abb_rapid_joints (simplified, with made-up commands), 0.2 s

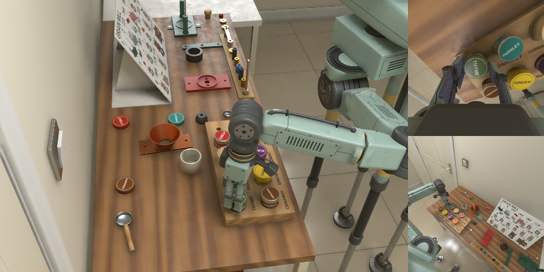R joints -80 104 75 110 -109 -98 12, 635 171 925, 1 -1 -100, -71 -71 0, 50. Torso joints 589. Base. Camera 999 794 1817, -29 -66 -70, -92 39 1
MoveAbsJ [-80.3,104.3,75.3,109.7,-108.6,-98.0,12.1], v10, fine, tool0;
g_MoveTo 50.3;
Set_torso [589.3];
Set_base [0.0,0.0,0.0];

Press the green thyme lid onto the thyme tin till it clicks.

MoveAbsJ [-80.2,104.3,75.4,109.7,-108.7,-98.2,12.0], v10, fine, tool0;
g_MoveTo 40.3;
